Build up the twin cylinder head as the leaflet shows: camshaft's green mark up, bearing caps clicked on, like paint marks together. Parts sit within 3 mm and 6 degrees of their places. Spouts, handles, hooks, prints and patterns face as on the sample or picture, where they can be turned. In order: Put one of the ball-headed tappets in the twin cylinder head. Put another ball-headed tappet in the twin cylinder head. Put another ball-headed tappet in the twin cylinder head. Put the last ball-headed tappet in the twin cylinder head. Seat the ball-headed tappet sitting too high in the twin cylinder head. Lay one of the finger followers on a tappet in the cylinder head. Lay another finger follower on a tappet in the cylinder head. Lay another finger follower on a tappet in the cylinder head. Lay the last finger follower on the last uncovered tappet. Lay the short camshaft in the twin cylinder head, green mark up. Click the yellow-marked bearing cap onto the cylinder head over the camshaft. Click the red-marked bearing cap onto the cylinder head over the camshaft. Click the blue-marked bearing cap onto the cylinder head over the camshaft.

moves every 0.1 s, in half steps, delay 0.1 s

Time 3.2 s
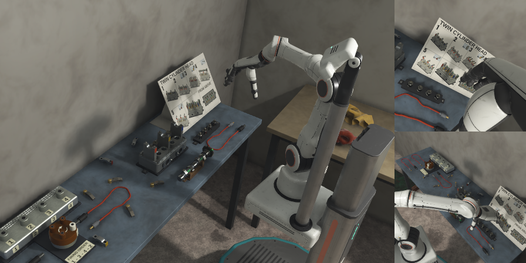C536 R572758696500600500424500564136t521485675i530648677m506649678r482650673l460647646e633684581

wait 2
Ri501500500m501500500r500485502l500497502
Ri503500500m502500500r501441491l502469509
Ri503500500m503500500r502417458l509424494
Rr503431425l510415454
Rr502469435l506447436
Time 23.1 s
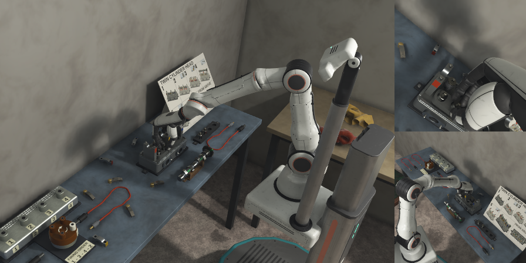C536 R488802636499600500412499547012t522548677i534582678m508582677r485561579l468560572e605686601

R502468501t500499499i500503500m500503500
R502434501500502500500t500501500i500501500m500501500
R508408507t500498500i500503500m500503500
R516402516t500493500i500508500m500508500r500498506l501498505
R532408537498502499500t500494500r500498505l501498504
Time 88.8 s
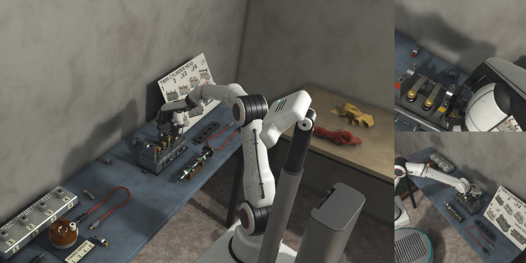C536 R491797653493599489415500553036t522528677i521606678m509564589r486560580l469559573e559697556

R501500496
hold
Rt500507499i501493499r500501499
Rt500502500i500497500
R501498498t500499500i500501500r500499500
Rt500499500i500501500r500499500
Rt500498500i500502500
Rt500498500i500502500
R501494498t500494500i500505500m500499502r500500502l500499502
R501466496502496501500i500504500m500499508r500499502l500500504
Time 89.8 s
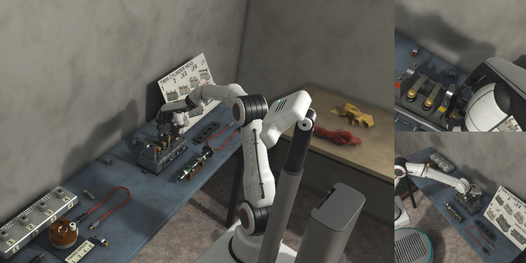C536 R491798652493599489415500553040t521525677i521610678m509564589r486560580l469559573e559697556

R496438492503490499500t500505500i500496500m500498516r500498514l501496512
R475426474503478499500t500513500i500488500
R451438451503468499500t500514500i500487500l501498507
R434458434503462499500t500512500i500487500
R429482424501462498500t500502500i500495500
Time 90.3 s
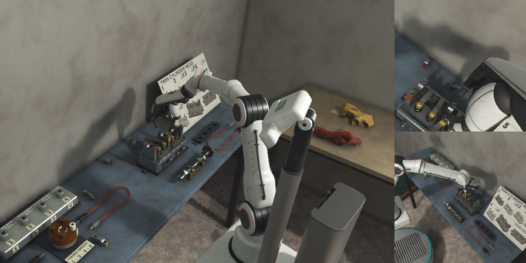C536 R484783645496600491407499537025t521535677i521601678m509562605r486557594l470555585e558695552

R424498420501462498500t500504499i500494499m500500499r499500499l500500499
R422506420502460501500t500501500m500500501r499500500l501500500
R424512420502460501500t500504500i500494500
R426516421502462501500t500503500i500496500m500500501
R424518420501462503500t500501500i499500500
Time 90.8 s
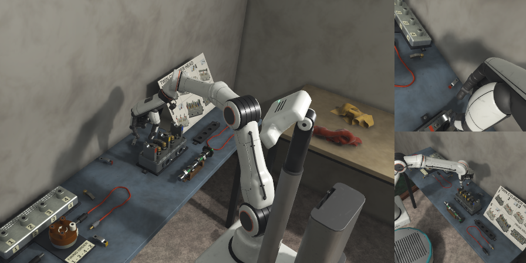C536 R463784625501600493400501501016t522540677i522592678m509561606r486557594l470555585e551695550

R424520420501462503500t500506499i500496499m500500498r500500499l500500499
R426524421501462503500t500501500i500499500m500501500r501500500l500500499
R427526424501462503500t500502500i500498500
R429528424501462503500t500504499i500495499m500500498r500500498l500500498
R429530424501462503500t500499500i499500500m500500501r499500500l500500501
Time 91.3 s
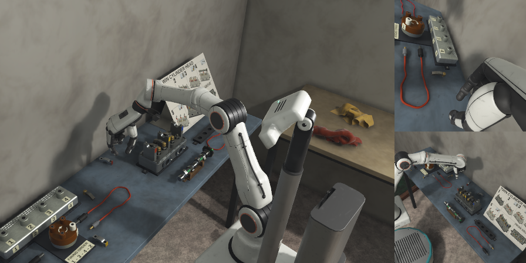C536 R443790604502600497406501465011t522543676i522590678m509562605r486557594l470555584e540700549

R431532425501462503500t500499500i500501500m500500501
R431538425501462504500
R435544431502464505500
R440550436502464505500
R455554452501468504500
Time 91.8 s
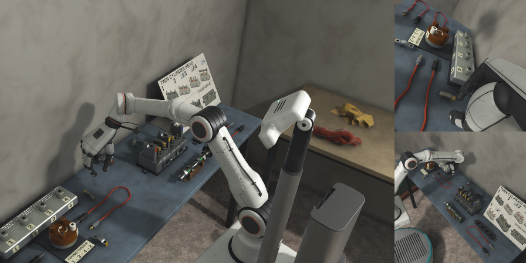C536 R424801584501600500425501434011t522543676i522590678m509562606r485557594l469555585e526709550

R473552469499476502500
R490530486499488502500
hold
R504496501499500502500
hold
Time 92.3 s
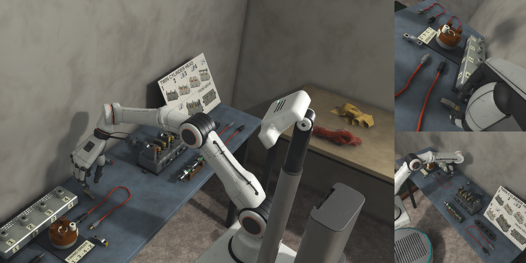C536 R418810578500600501436501423011t522543676i522590678m509562606r485557594l469555585e517717551

R503502499
R500514489
R497528478499498502500
R497540478
R501542485500498500500t500502500i500499500
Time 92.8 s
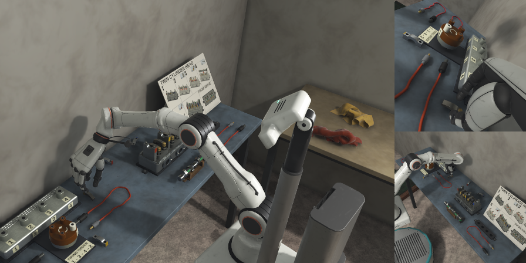C536 R417814575500600500437500423011t522543676i522590678m509562606r485557594l469555585e517717550

R500532494t500504500i500497500
R503522497
R504510499t500503500i500497500
Rt500503500i500497500
Ri500497500
